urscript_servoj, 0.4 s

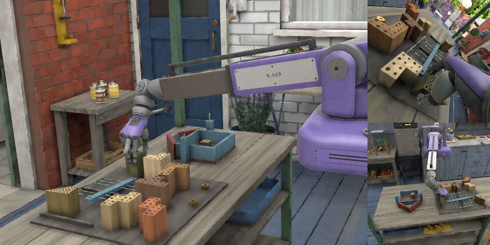R joints 15 78 260 36 -88 -107, 741 -77 77, 0 0 -100, 4 100 0, 62, tips 15 9 122, 23 86 123, 6 86 123, -8 31 78, -18 32 70. Torso joints 710. Base. Camera -125 1373 674, 41 -87 -28, -91 -42 -5
servoj([0.2635, 1.3653, 0.260, 0.6272, -1.5362, -1.8701])
rq_move(84)
set_thumb([0.015, 0.009, 0.122])
set_index([0.023, 0.086, 0.123])
set_middle([0.006, 0.086, 0.123])
set_ring([-0.008, 0.031, 0.078])
set_little([-0.018, 0.032, 0.070])
set_torso([0.710])
set_base([0.000, 0.000, 0.0000])

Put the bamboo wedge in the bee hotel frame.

rq_move(108)
set_thumb([0.015, 0.013, 0.122])
set_index([0.023, 0.085, 0.123])
set_middle([0.006, 0.080, 0.123])
set_ring([-0.008, 0.031, 0.077])
set_little([-0.017, 0.033, 0.071])
